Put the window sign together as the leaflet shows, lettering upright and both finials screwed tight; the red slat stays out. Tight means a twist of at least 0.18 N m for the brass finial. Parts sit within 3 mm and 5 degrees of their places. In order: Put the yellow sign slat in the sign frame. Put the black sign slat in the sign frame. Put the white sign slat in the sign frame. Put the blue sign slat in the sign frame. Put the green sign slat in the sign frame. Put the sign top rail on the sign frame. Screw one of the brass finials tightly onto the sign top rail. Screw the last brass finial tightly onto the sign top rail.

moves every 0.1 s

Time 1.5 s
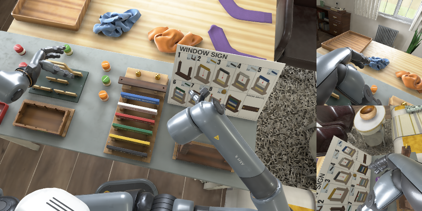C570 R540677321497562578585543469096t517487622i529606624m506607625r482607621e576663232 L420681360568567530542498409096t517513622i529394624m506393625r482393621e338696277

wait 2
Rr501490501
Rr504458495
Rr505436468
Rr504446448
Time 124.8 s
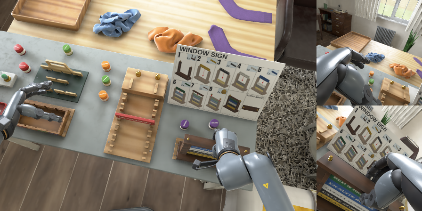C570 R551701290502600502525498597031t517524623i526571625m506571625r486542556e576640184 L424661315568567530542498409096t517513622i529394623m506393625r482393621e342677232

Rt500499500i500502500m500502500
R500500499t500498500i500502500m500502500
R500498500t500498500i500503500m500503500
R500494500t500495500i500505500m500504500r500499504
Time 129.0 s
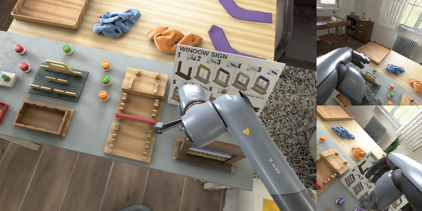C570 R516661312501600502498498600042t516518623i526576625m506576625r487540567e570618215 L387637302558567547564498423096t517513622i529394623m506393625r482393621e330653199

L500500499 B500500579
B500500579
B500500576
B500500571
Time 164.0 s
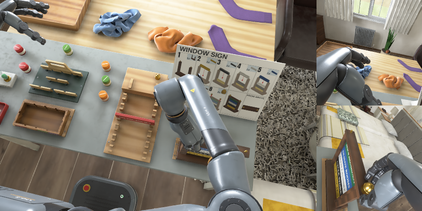C570 R527696296500600500559500419034t517522624i526572624m506572625r487540567e535617238 L419637365574567508513498401096t517513622i529394623m506393625r482393621e316653310

R499499500499448500500
R499499500499448499500
R499500499500448500500
R499500499500448500500
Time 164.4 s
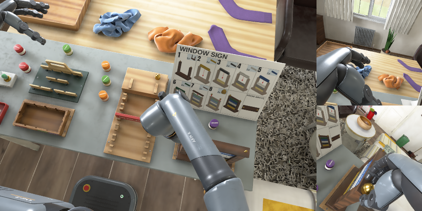C570 R527696297501600500600499494034t517522624i526572624m506572625r487540567e534613224 L419637365574567508513498401096t517513622i529394623m506393625r482393621e316653310

R499499499500448500500
R499499499500448501500e482492445
R499500498500452501500
R499499499501469500500
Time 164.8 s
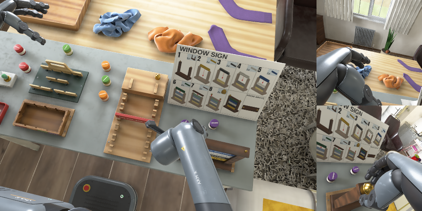C570 R527696296501600499577500564034t517522624i526572624m506572625r487540567e528609203 L419637365574567508513498401096t517513622i529394623m506393625r482393621e316653310

hold
hold
hold
hold
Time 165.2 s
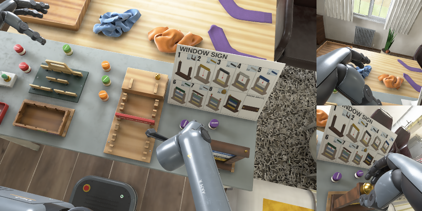C570 R527695296501600500570499571034t517522624i526572624m506572625r487540567e526608200 L419637365574567508513498401096t517513622i529394623m506393625r482393621e316653310

hold
hold
R500501499
hold
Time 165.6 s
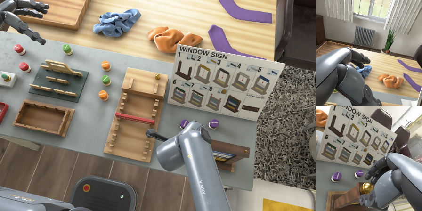C570 R527696296501600500570499571034t517522624i526572624m506572625r487540567e526608200 L419637365574567509513498401096t517513622i529394623m506393625r482393621e316653310

R500500500
hold
hold
R500500500500502500500t500505500i500495500m500494500
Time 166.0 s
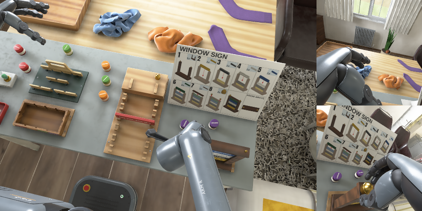C570 R527696296501600500571499571034t517522624i526572624m506572625r487540567e526608200 L419637365574567509513498401096t517513622i529394623m506393625r482393621e316653310

R499500500500503500500i499490500
R499500500500503500500t500505500i499493500m500494500
R499500500500502500500t500505500i500495500m500494500
R499499500500505501500t500504500i500500499
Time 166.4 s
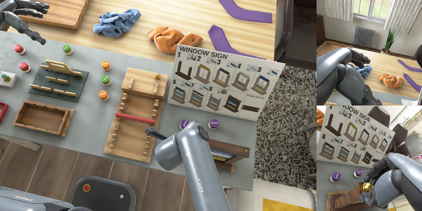C570 R527696296501600500574499568021t517528624i525565625m506565625r487540567e527608201 L419637365574567509513498401096t517513622i529394623m506393625r482393621e316653310

R500499500500510500500t500504500i500501500
R500500500500520500500t501506498i500496499m500496498
R500500500500531500500t502517495i499490498m500491496r500500497
R500500501500543500500t503526490i499485495m500486493
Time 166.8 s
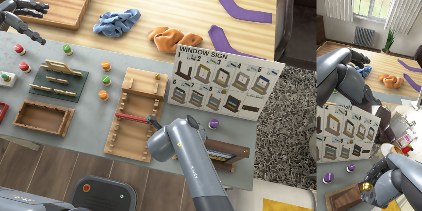C570 R527696296500600500593500537018t517530623i525564625m506564625r487541565e530609208 L419637365574567509514498401096t517513622i529394623m506393625r482393621e316653310

R500500501500551500500t503523492i499486496m500488495r500500497
R500500501500554500500m500488495r500500497
R500499500500555499500r500500497
R500500500500555499500t503520493i499488497m500489496
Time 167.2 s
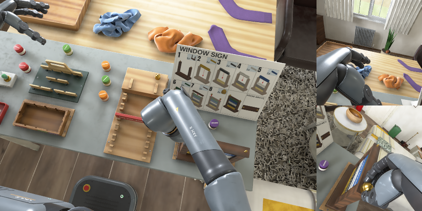C570 R527696296501600501591500460017t516530623i525563625m506563625r487541561e535614229 L419637365574567509514498401096t517513622i529394623m506393625r482393621e316653310

R500500500500555500500t503518494i499490497m500491496r500500497e500509537
R500500499500555500500t503516495i499491497m500491497
R500500499500555500500t503514496i499492497m500492497r500501497
R500500499500554501500t502513496m500493497
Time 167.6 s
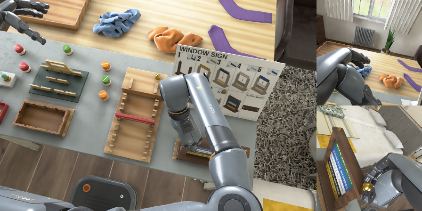C570 R527696296501600500533500406017t517530623i525564625m506563625r487541558e535618241 L419637365574567509514498401096t517513622i529394623m506393625r482393621e316653310

R500500499500554501500r500501498
R500500499501554500500r500501499
R500500499501554500500t502517495i499491497m500493497r500501499
R499500498501555500500t502519494i499490497m500492497r500501499e502499484
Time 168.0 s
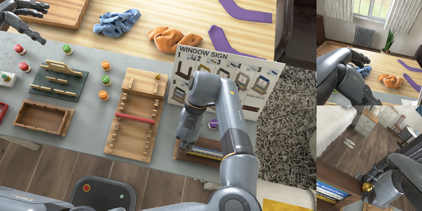C570 R527696296501600500464500407017t517529623i525563624m506563624r487542557e536621241 L419637365574567509513498401096t517513622i529394623m506393625r482393621e316653310

R499500498501555500500t502521493i499489497m500491496
R499500499501554500500
R499500498501554500500
R499500498501554500500t503520494
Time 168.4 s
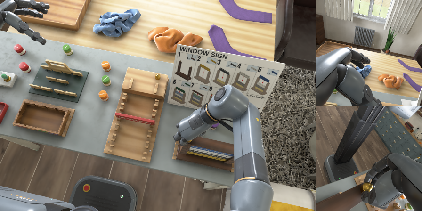C570 R527696296501600500404501472017t516529623i525563624m506562624r486543556e536619230 L419637365574567508513498401096t517513622i529394623m506393625r482393621e316653310

R499500499501554500500
R499500499502554500500t503519494i499491497m500492497
R499500499502555500500t503518494m500493497
R499500499502555500500t503517495i499492497
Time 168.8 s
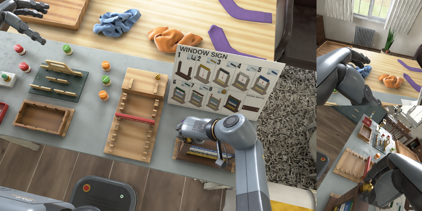C570 R527696296500600500414500551017t516529623i525563624m506562624r486543556e532612213 L419637365574567508513498401096t517513622i529394623m506393625r482393621e316653310

R499500499501551500500e482484462
R499500499501532500500
Rt503518495i499490498m500492497
hold
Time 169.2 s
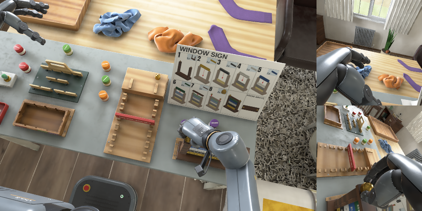C570 R527696296500600500439500580017t516529623i525563625m506563624r486543556e527608204 L419637365574567509513498401096t517513622i529394623m506393625r482393621e316653310

Rt503519494i499490497m500491497
Rt502514496i499492498m500494498
R499500499500498499500t501505499i500497499m500498499
R499500499500495500500t500499500i500501500m500501500
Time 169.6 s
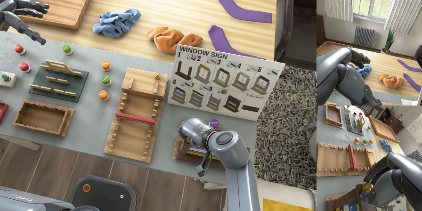C570 R527695296500600500438500578018t517529624i525563625m506563625r486543556e527607203 L419637365574567509513498401096t517513622i529394623m506393625r482393621e316653310

R499500500500488500500t500499500i500502500m500501500
R499500500500480500500t500499500i500502500m500502500
R500500500499467500500t500498500i500502500m500502500
R500500500499455500500t500495500i501506500m500506500r500499502
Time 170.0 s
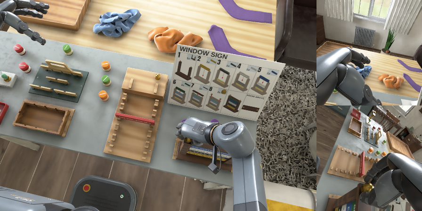C570 R527695295500600500413500549023t517526624i525566625m506566625r486543556e530610209 L419637365574567509513498401096t517513622i529394623m506393625r482393621e316653310

R501500501499449500500t500492500i501507500m500508499r500499505
R501500501499448500500t500495500m500506500r500497506
R500500501499448500500t500498500i500502500r500498506
R500500500499447499500r500499505e505512538
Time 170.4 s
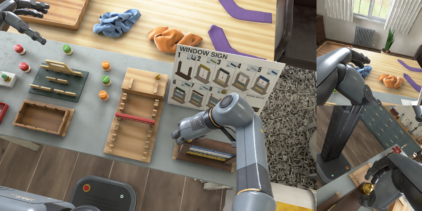C570 R527696296500600501403500474035t517521624i526572625m506573625r487540563e536617225 L419637365574567509514498401096t517513622i529394623m506393625r482393621e316653310

R500500500499447499500t500501500m500499500r500500504
R500499501499448499500
R500500501499448499500
R500499501499448500500r500500501
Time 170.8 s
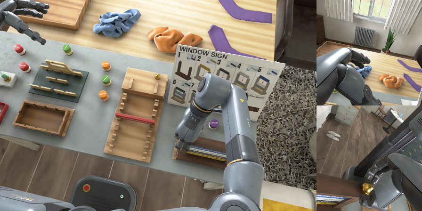C570 R527696296500600501449501414034t517521624i526572625m506572625r487540566e536620238 L419637365574567509514498401096t517513622i529394623m506393625r482393621e316653310

R500499501499447499500
R500499501499447499500e497493512
R499500501499448499500
R499499501500448499500
